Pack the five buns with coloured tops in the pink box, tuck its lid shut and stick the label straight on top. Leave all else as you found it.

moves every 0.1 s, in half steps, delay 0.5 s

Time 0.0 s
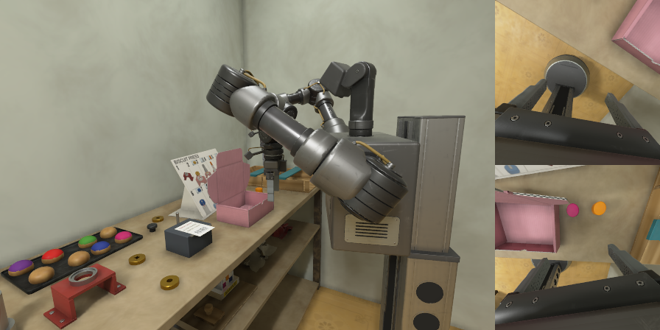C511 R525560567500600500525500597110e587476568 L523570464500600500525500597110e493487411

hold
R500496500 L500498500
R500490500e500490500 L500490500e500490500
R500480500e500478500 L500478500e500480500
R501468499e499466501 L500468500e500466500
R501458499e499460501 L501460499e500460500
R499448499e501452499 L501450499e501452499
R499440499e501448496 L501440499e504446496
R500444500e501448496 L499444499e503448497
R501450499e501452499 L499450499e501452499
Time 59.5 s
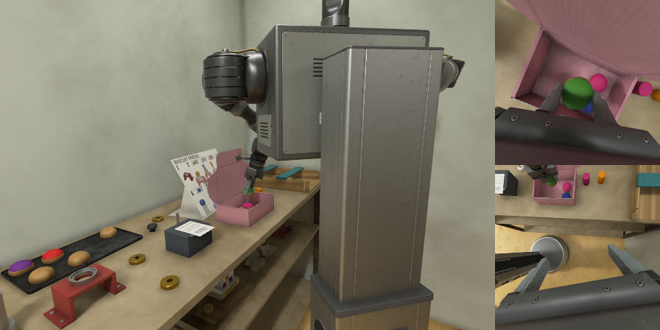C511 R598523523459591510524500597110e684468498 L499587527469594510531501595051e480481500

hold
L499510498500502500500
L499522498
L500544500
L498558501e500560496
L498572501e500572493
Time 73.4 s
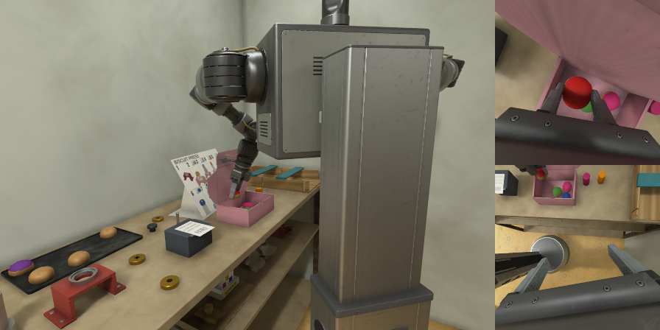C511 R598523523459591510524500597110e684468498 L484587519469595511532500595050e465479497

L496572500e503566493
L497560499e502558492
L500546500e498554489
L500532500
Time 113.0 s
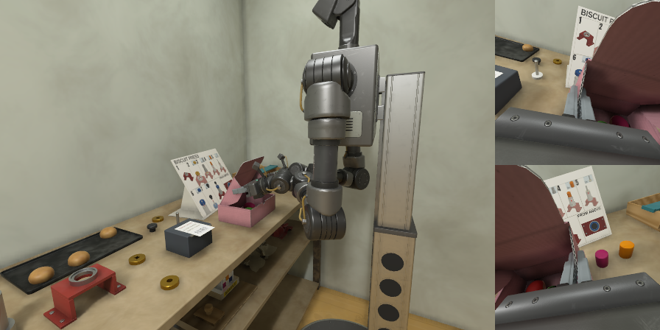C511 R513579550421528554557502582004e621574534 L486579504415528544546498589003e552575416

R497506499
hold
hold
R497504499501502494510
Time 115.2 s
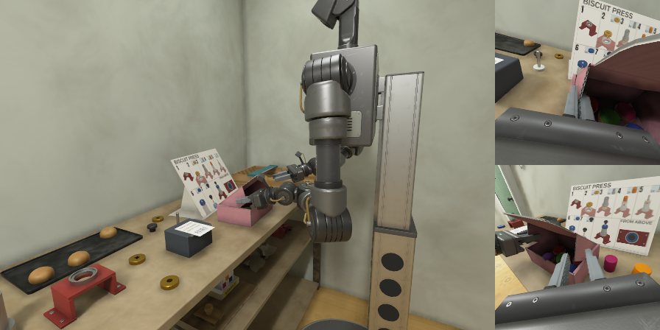C511 R531575550403518482479482596030e644544598 L489587503414526544545500589002e554574412

R501480494528454530500
R501480494525454529500
R504482495525454529500
R504484495524456527500
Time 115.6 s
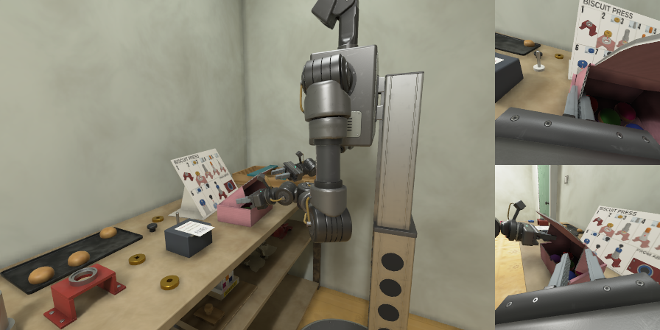C511 R531571548411505455457460581030e640536608 L489587503414526544545500589002e555574412

R505486497522462524500
R503488498517472520500
R503492498512480511500
R501498497506490506500
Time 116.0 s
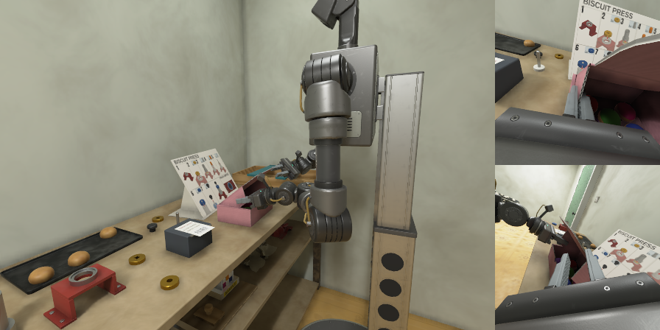C511 R532567547428499430446437556030e633531614 L489587503414526544545500589002e555574412

hold
hold
hold
hold
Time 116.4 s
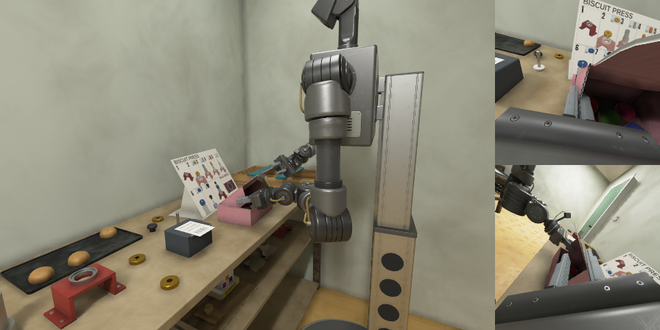C511 R533565547446499416447423535030e625527618 L489587503414526544545500589002e555574412

hold
R499500498
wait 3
R491498494500498500500 L500502500500500500490
R483498484500496500496
R471498476499494498500
R465498470499492498494
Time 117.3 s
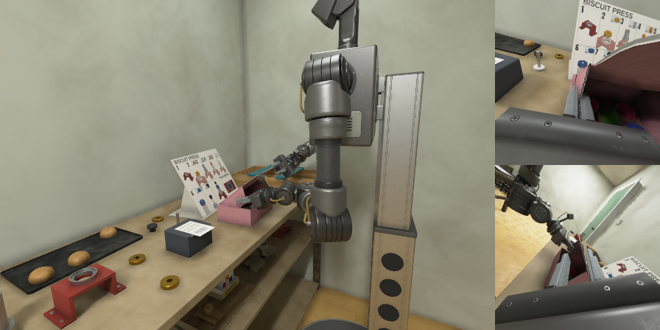C511 R532564546449500414447422532030e623526619 L489587503414526544545500589002e555574412

R466496472499492498500
R475498478501494497476
R487500487
R495500496500500500500
hold
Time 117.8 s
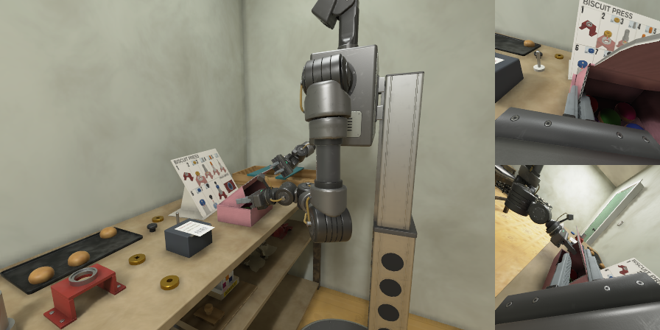C511 R530564544450500413446422531026e620528618 L489587503414526544545501589002e555574412

L500500500502500499510
L502498499
L505496497499502498520
L521488489499508498500
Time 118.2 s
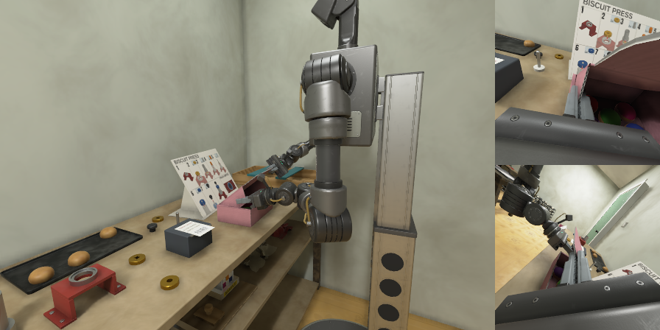C511 R525564539454500411444423529002e614530617 L489587503414526544545500589002e555574412

L534480479499518498506
L537476465498532497500
L528476454497544495500
L509476450495552496500e375444349
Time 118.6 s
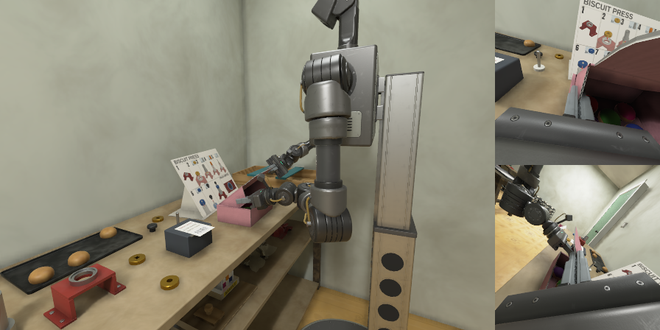C511 R525564539454500411444422529002e614531617 L489587503414526544545500589006e555574412

L493480448492558495504
R499500498 L481484458487558498500
L478490472482556504500
L472494494476552515500
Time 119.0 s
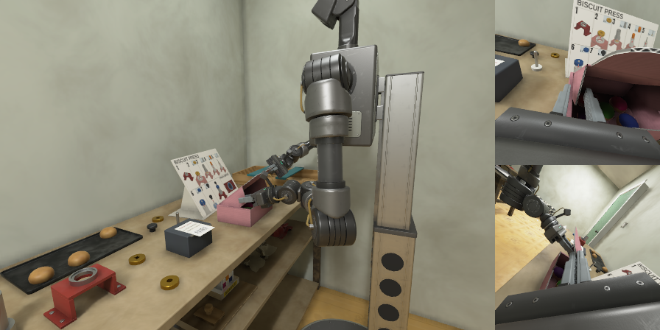C511 R525564539454500411444422529002e614531617 L494584499419528552555500584026e553573402

L470498509472550522500
L469500522469548526500
L465502524469546529500
L464502525469546529500
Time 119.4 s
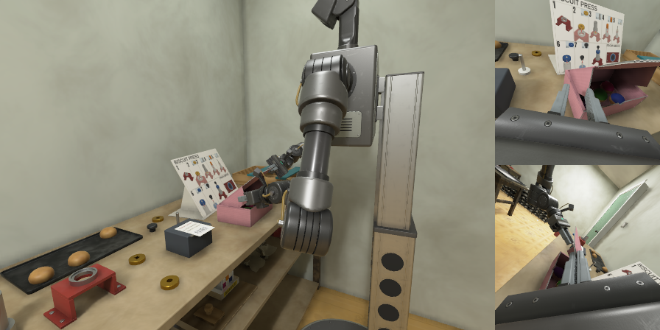C511 R525564539454500411444422529002e614531617 L494580490443533576580502559030e528559375

L466502526469546529503
L466500526469546529500
L466500528469546529508
L465500531470546528500
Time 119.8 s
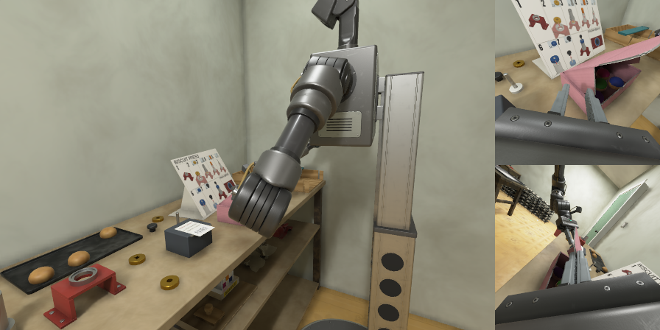C511 R524563539454500411444422529002e614531617 L490579490463540584593518533030e505543369

L466502533470546528506e429452572
L466500536470546528500
L465500538469546529508
L466498544470546528500
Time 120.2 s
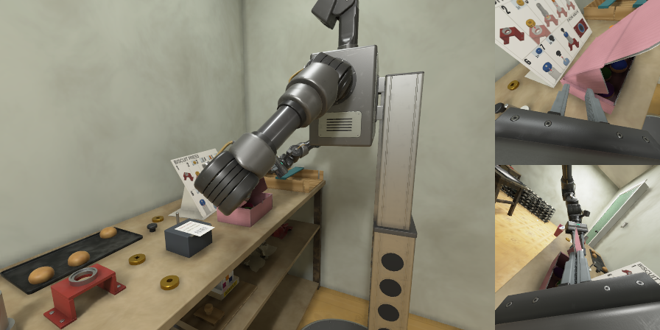C511 R524564539454500411444422529002e614531617 L484580495479552583592539498030e489533375

L470498550470546528507
L474500554471546530500
L480500555470546531507
L487500555470544531500
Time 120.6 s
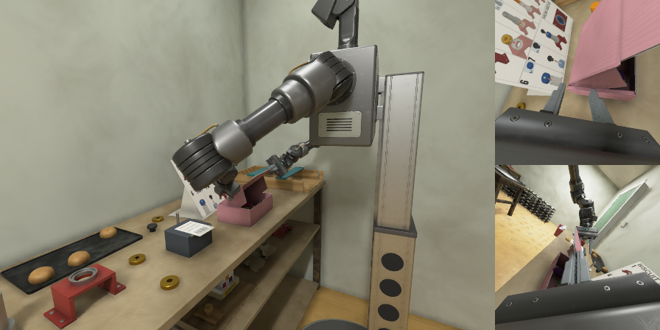C511 R524564539454500411444422529002e614531617 L476580502494567574574553459044e476524387

L490498556470544531507
L497500556470542531500
L501500558471544532506
L507502557470542531500
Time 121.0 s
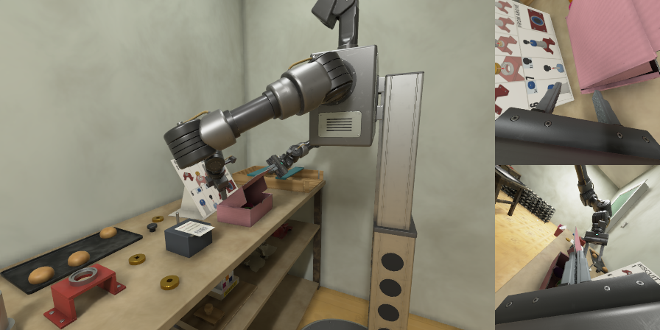C511 R524564539454500411444422529002e614531617 L471580509500578563551554433059e466516407

L510502557468542532500
L514504557468542532500
L516510556468542532500
L517524550471538530500
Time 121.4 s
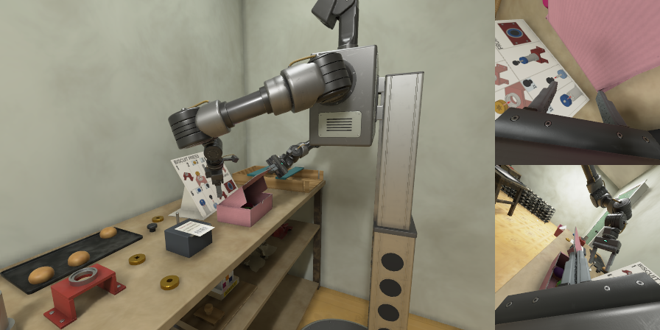C511 R524564539454500411444422529002e614531617 L468580521499590544512543411073e463508431

L516534544475534525500
L514538527484522517500
L510532513491512508500
L506522501
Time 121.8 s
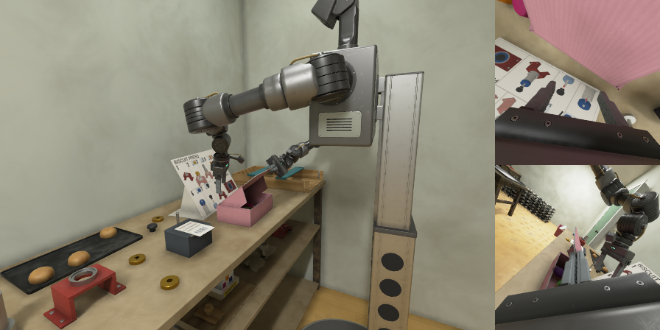C511 R524564539454500411444422529002e614531617 L470580533490596526478523405079e467500457

hold
hold
hold
hold
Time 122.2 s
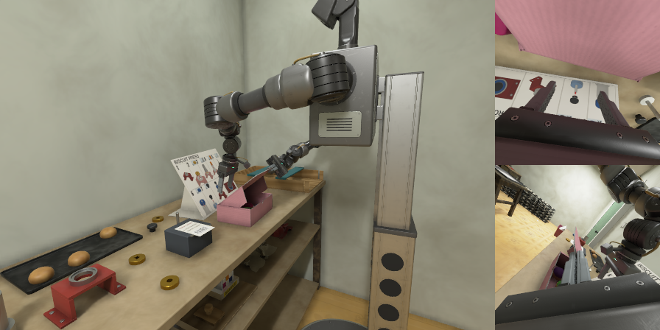C511 R525563539454500411444422529002e614531617 L473586541478597513455502411079e478498476

hold
L502510496
L505524492500498500500
L510540489
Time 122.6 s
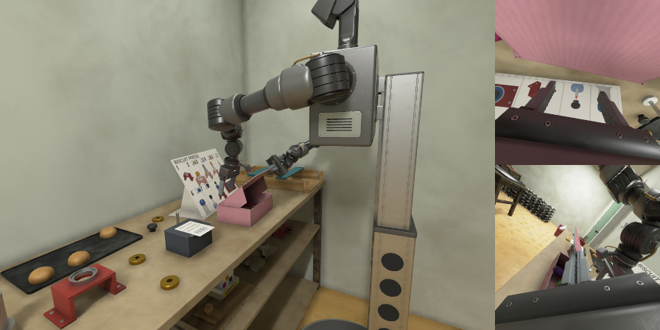C511 R524564539454500411444422529002e614531617 L473589541477597512454500411079e480500478

L511544488
R504506500503500505500 L511540491501498502500
R506512499508500514500 L509532492
R513522494514500527500
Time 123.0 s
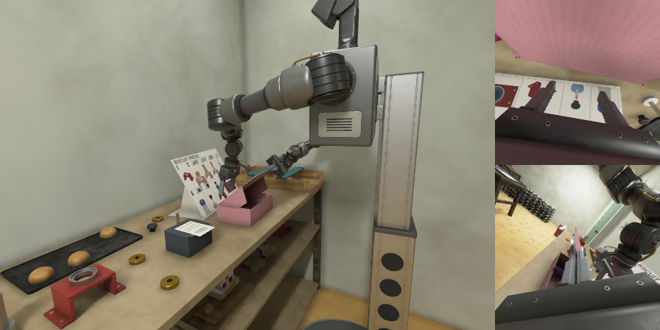C511 R525564539454500411444422529002e614531617 L474589541477597512454500411079e480500478

R516530492522500538500e499502498 L502506499
R518540491525502548500e498506497
R518542491528502553500
R514544492529502555500
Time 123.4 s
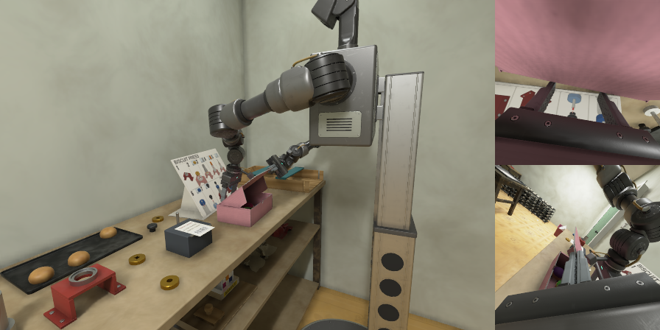C511 R525564539454500411446421528002e614531617 L476597539477597512455500411079e481505477

R512542493530502556500
R507538496531502558500
R503532498531502558500 L502500499
R498524501531502558500
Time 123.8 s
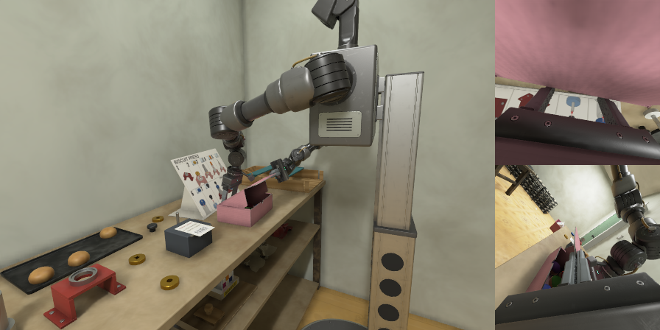C511 R528570537454500411469407517002e614531616 L476599539476596512455500411079e481507477

R494520501530502556500
R489514505530500556500
R485510507530500556500
R482506509531502558500
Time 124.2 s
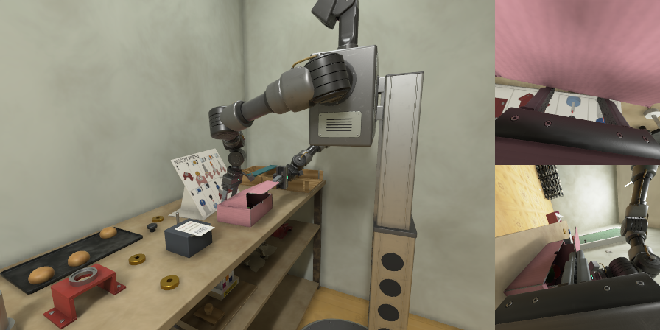C511 R530578536454500411505400498002e613534615 L476599539476596512455500411079e481507477

R482504509531502558500
R478498509529502555500
R479498511527500551500
R482496509521500541500
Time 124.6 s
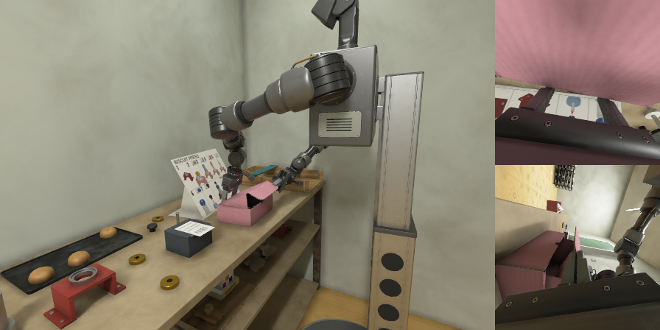C511 R529581537454500411541411479002e610535614 L476599539476596512455500411079e481507477

R487498506515500528500
R494496501507502512500
R497492499499502498500
R502488499490502480500
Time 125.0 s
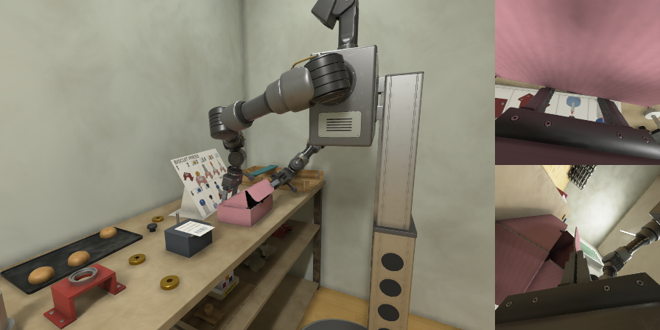C511 R526582539454500411570438464002e606534614 L476599539476596512455500411079e481507477

R503482498482500467500
R505476497476500454500
R507474496473500449510
R503470498471500445506
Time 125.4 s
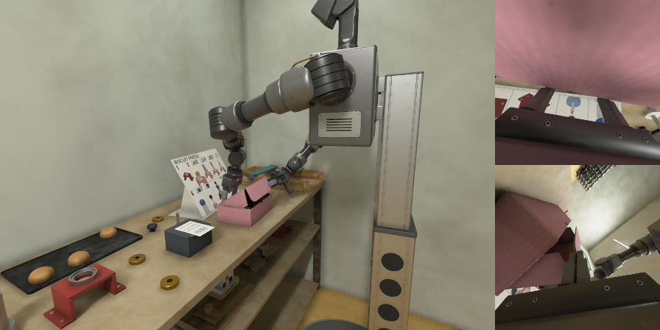C511 R524581540454500411578453460002e604533615 L476599539476596512455500410079e481507477

R500466500471500445515
R499464506471500445500e511484510
R499464510471500445517
R503468524474500450500
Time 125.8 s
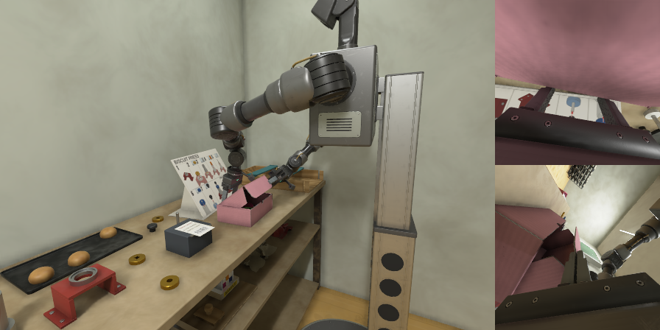C511 R524578539454500411564431467002e606533615 L476599539477596512455500411079e481507477

R509472534479500459500
R514480538485500472500 L500500500
R515488531490500485500
R510496520
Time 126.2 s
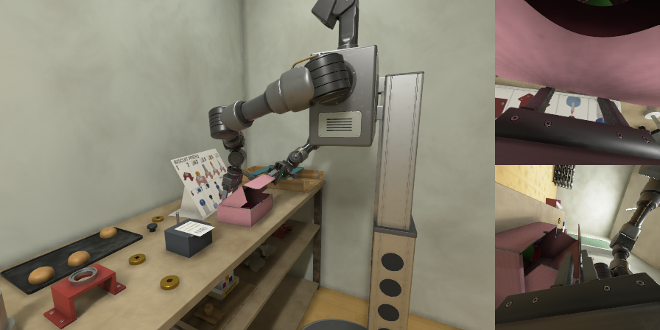C511 R524572540454500411533407483024e609531617 L476599539477596512455500410079e481507477

hold
hold
hold
R501494502501502494500
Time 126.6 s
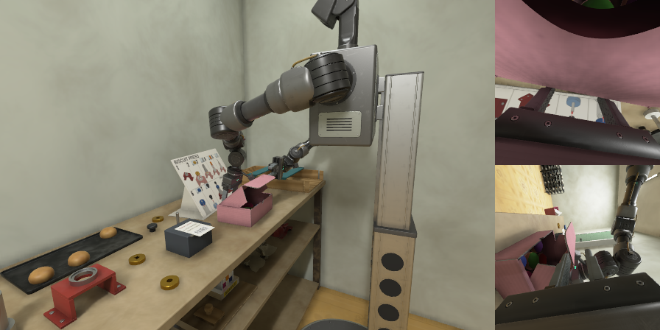C511 R526567546454500411509401495028e613527619 L476599539476596512455500410079e481507477

R504486502504506488507
R501470494507514474500
R499458479510520463513
R492454468512526455500
R487458461514532451504
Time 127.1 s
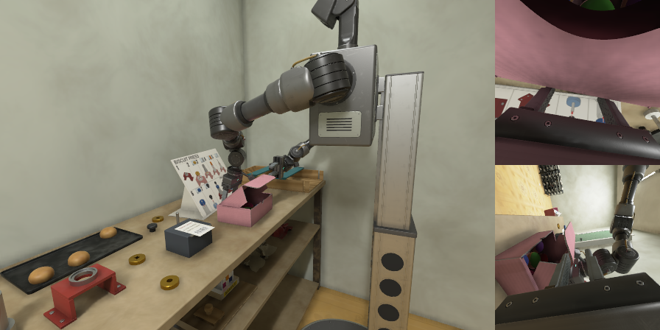C511 R527566548454500411508400496028e614526620 L476599539477596512455500410079e481507477

R481470458510536449500
R479482459509538450504
R476494458504538450500
R475500459503540451504e411506497
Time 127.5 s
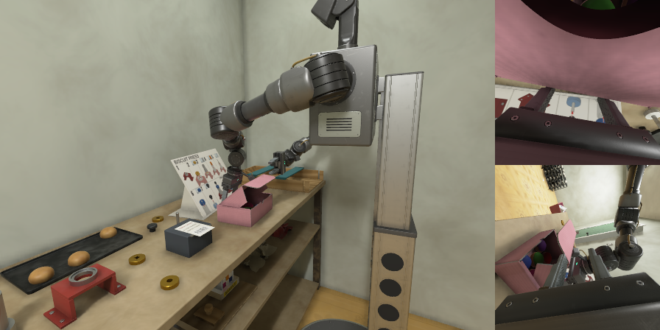C511 R527562547448511415493401492041e618521622 L476599539477596512455500410079e481507477

R474506458503542451500
R475508459504542453505
R478506464506540456500
R483504468506538461500
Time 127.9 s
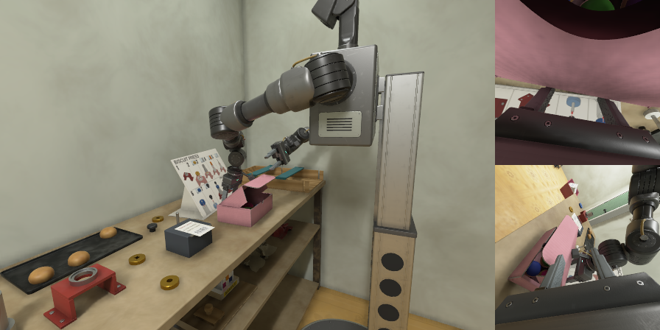C511 R524555539438535430459409491049e617517624 L476599539476596512455500410079e481507477

R485504472507538465500e293386447
R489506474509538469500e277336415
R490506480510538470500e285304374
R489516486512542469500e314318340 Le500492504
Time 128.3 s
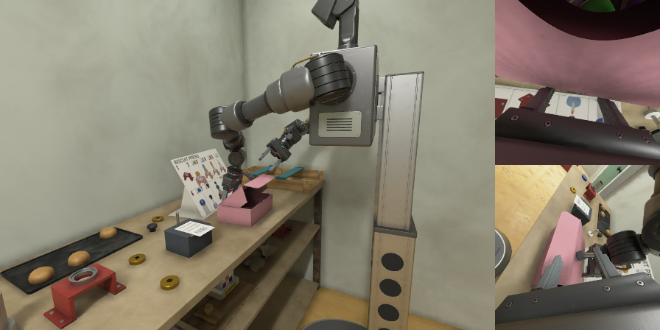C511 R520556531437557448431427504058e596518622 L476599539476596512455500410079e481507477

R486526490513544471500
R487530494509532480500
R491534501504518488500
R495524508501508494500
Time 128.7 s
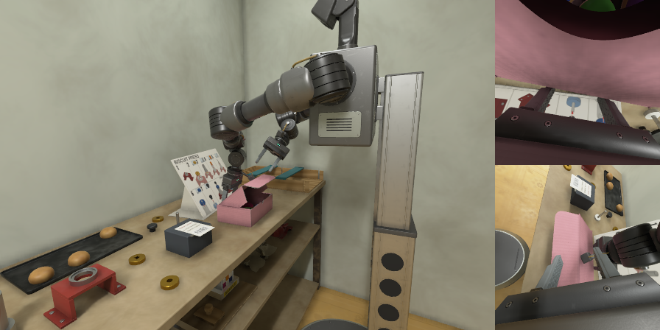C511 R517557524441573465419444520058e559499613 L476599539476596512455500410079e481507477

hold
hold
R500500496
hold
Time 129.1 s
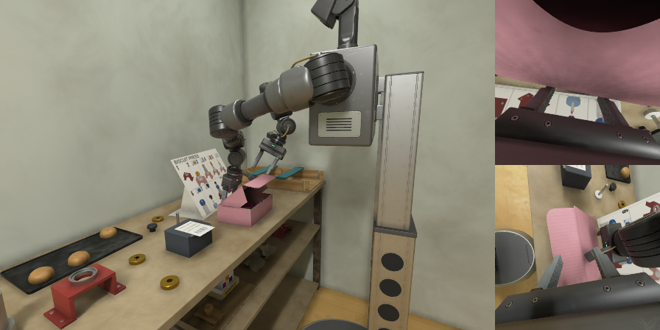C511 R514561522448584485418456537058e531473585 L476599539477596512455500411079e481506477

hold
hold
R502500503
hold
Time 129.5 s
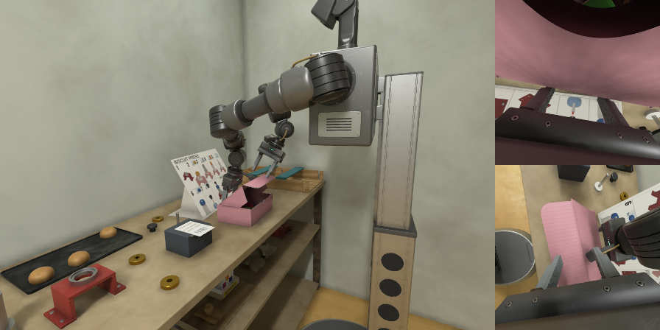C511 R513564523449585487419457540058e530475584 L476599539477596512455500411079e481506477

hold
hold
hold
hold
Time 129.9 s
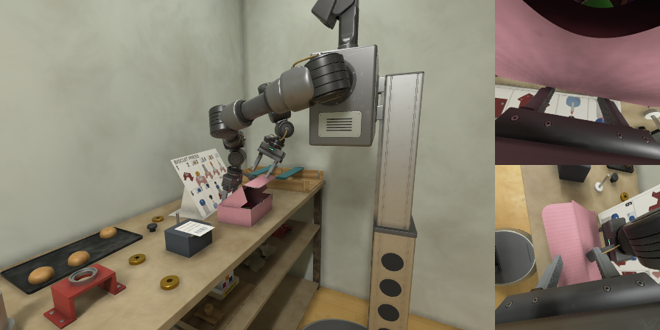C511 R513564522449585487419457540058e530475583 L476599539477596512455500410079e481506477

R500510500 L502500499
R498522501 L502500496
R498536501 L502500496
R497542502
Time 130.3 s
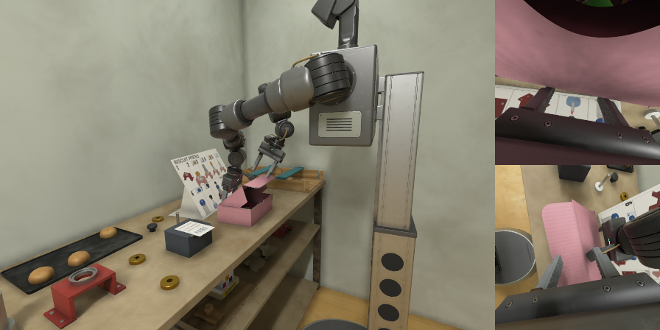C511 R513564523449585487419457540058e530475584 L476599539477596512455500410079e481506477

R492544505
R486542508
R479536511
R473530514
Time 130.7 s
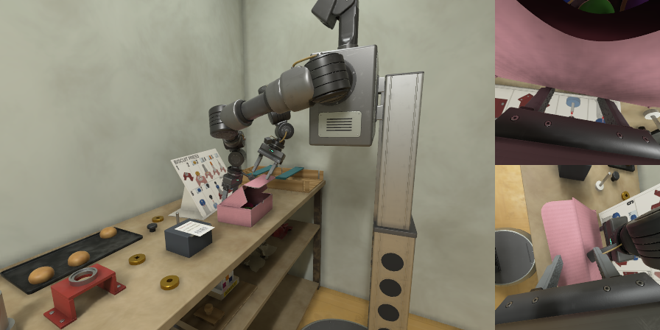C511 R513565523449585487419457540058e530477584 L476599539476596512455500410079e481506477

R472526515500500500500
R475524513
R484526508e512522509
R495532503
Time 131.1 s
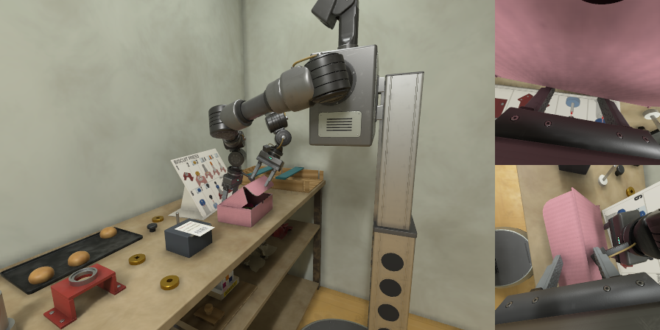C511 R512574524449585487419458540059e533488589 L476599539476596512455500410079e481506477

R502534499
R506534499
R508530497
R508526497
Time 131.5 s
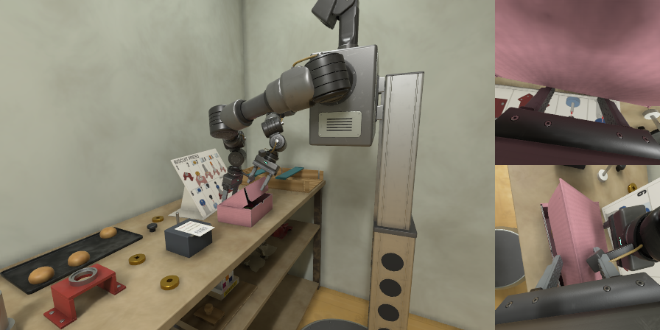C511 R507579526450585487418458540059e538494594 L476599539476596512455500410079e481506477

R505516497
R502508499
hold
hold
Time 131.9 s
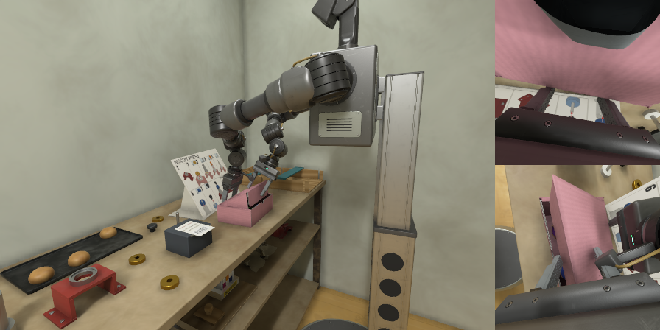C511 R508585526449585487419458540060e540500595 L476599539476596512455500410079e481506477

R500502500497500495500
R502504499496500490500
R505504497492500484500
R508504495488500477509
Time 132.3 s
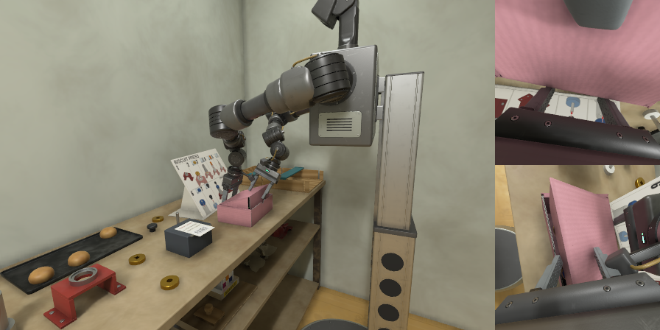C511 R509588525449585487419457540060e541504595 L477599539476596512455500410079e481506477

R512506493487500475500
R514508492490500480520
R518514491494500487500
R518516491e500508496
